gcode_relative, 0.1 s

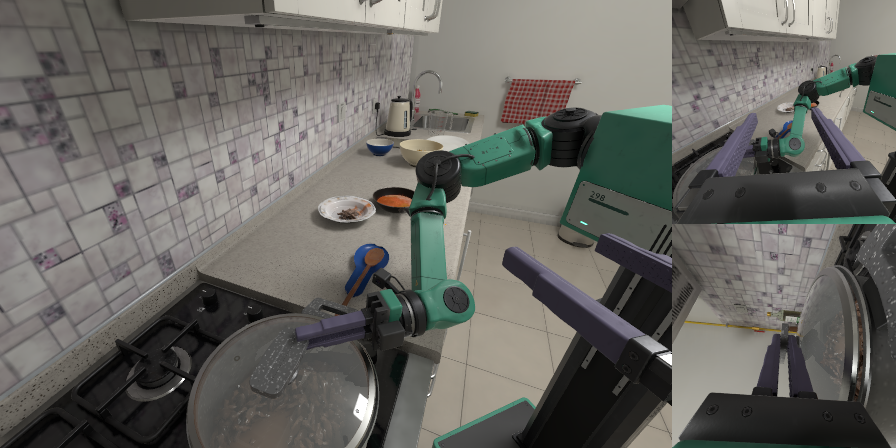R 656 -79 182, 100 -7 1, 1 -1 -100, 10. L 472 92 389, -15 -99 -7, -99 15 0, 80. Camera 719 218 540, -30 -81 -50, -93 36 -1

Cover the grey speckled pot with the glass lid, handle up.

T1 G91 G1 X0.0 Y0.6 Z-1.9 A0.2 B0.2 C0.0 S0.2
